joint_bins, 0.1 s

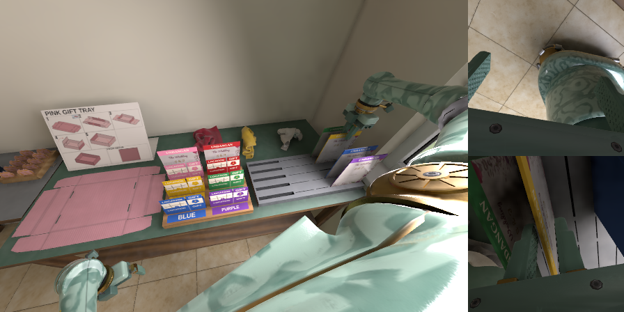R joints 48 89 -60 57 126 -91 -75, 297 -732 993, 0 1 -100, -93 37 0, 20. L joints 1 5 -1 95 41 -111 38, 346 264 736, 0 0 -100, 0 -100 0, 110. Torso joints 399. Base. Head -32 48. Camera 113 -42 1435, 57 -35 -74, -53 -85 0

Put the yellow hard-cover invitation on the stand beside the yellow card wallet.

128 128 128 128 128 128 128 45 128 128 128 128 128 128 128 255 128 128 128 128 128 128
